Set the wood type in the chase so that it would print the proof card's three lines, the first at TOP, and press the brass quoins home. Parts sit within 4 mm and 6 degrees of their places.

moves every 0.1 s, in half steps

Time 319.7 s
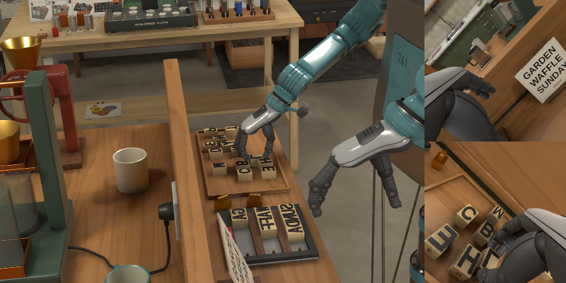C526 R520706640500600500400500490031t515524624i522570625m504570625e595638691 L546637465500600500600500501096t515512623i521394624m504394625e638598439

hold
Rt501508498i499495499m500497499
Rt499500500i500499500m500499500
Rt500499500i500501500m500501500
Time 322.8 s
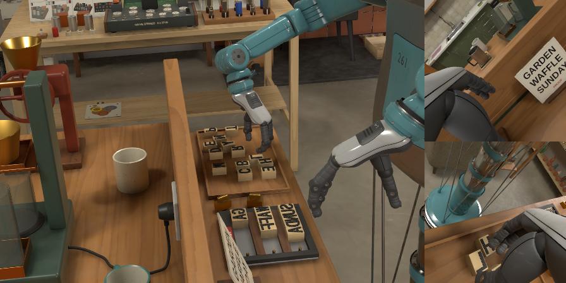C526 R520697640489599513563517424040t515520624i521574626m504575625e563627688 L546637465500600500600500501096t515512623i521394624m504394625e638598439

R500502503495420491500
R498504504495420489500
R498506504493422487500
R497512503496426487500
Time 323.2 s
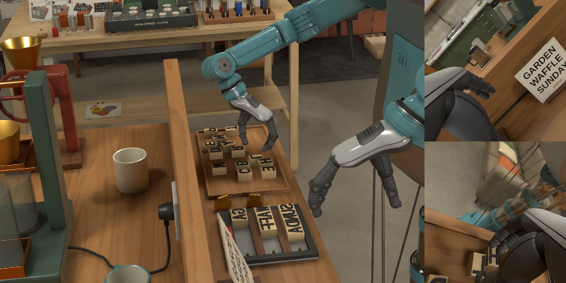C526 R520698641493600502596507471040t515520624i521574626m504575625e556631679 L546637465500600500600500501096t515512623i521394624m504394625e638598439

R497516500499436487500e466504461
R499516499502452490500e468496469
R499514501502470496500e476494481
R499508501501486499500
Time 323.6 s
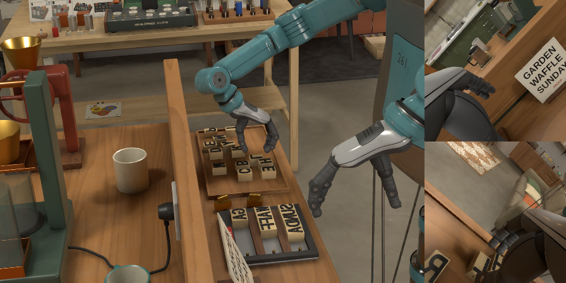C526 R520700641500600500600500506040t515520624i521574626m504575625e549631673 L546637465500600500600500501096t515512623i521394624m504394625e638598439

R500502500
hold
hold
R500514500
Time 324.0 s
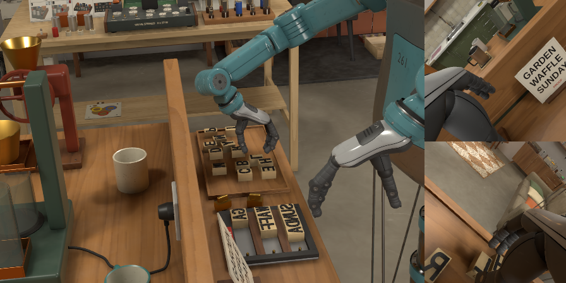C526 R520701641500600500600500510040t515520624i521574626m504575625e549631672 L546637465500600500600500501096t515512623i521394624m504394625e638598439

R499528499
R500528497
R500518500500500500500
R500510500
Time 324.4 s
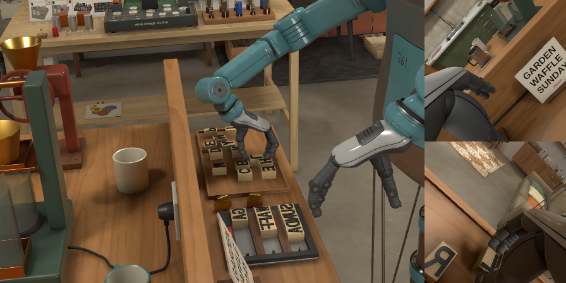C526 R520706641500600500600500510040t515520624i521574626m504575625e549633670 L546637465500600500600500501096t515512623i521394624m504394625e638598439

hold
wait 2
Rt500505500i500494500m500495500
hold
Rt500505500i500494500m500495500
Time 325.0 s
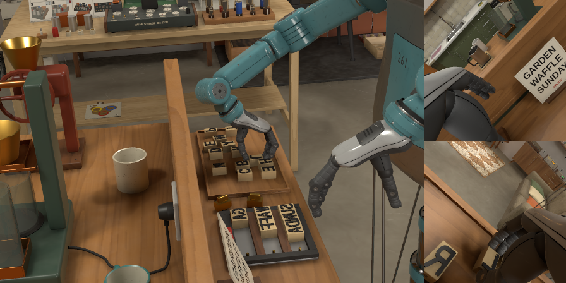C526 R520707641500600500600500510034t515522625i521571626m504571626e549633670 L546637465500600500600500501096t515512623i521394624m504394625e638598439

Rt500501500i500498500m500499500
Rt500507499i500495499m501498499
Rt501514497i499492498m501496499
Rt501517496i499489497m500495498
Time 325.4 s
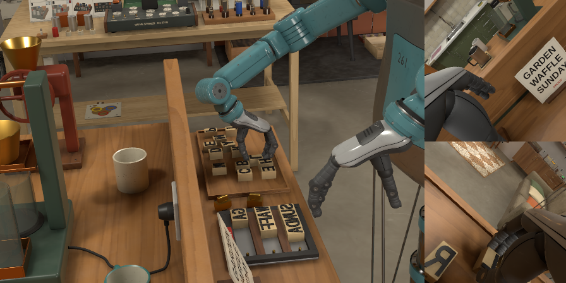C526 R520707641500600500600500510032t515523624i521569626m504570626e549633670 L546637465500600500600500501096t515512623i521394624m504394625e638598439

hold
Rt501517496i500488497m500494498
hold
R500496500
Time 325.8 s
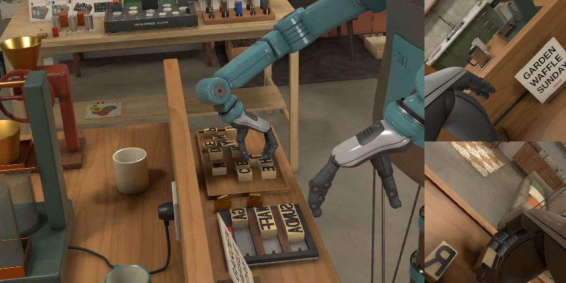C526 R520707641500600500600500510031t515523624i521569626m504570625e549633670 L546637465500600500600500501096t515512623i521394624m504394625e638598439

R500492500
R500480500
R500464500
R499458493500506503500e495472518
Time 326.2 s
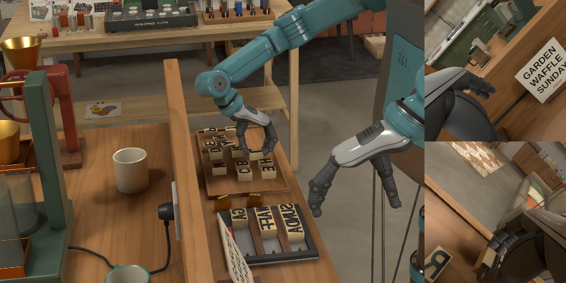C526 R519701641500600500600500509031t515523624i522569626m504570625e549632672 L546637465500600500600500501096t515512623i521394624m504394625e638598439

R501466480498520507500e498472521
R504478463500538514500
R506488445502554520500
R506492431505568523500
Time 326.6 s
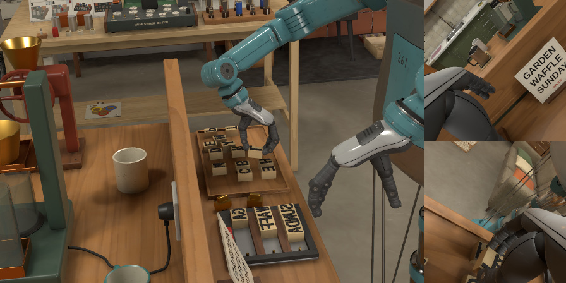C526 R520697631488599504597513478031t515523624i522569626m504570625e550628676 L546637465500600500600500501096t515512623i521394624m504394625e638598439

R505494421508576526500
R502496415511580523500
R502496412512582519500
R501496414512582516500t503517496
